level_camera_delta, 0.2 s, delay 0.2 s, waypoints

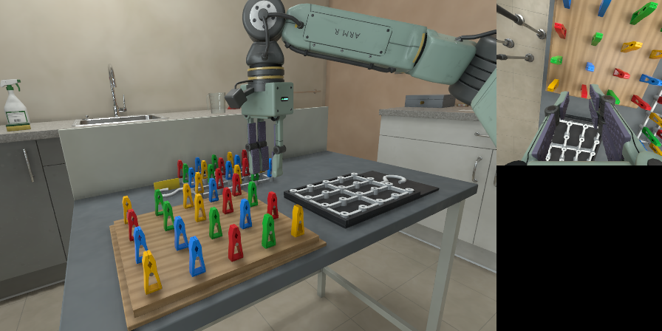R 32 136 487, 0 100 0, -67 0 74, 34. Camera 281, -1 27 96, 100 4 0

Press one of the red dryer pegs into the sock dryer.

R511532524501523501500
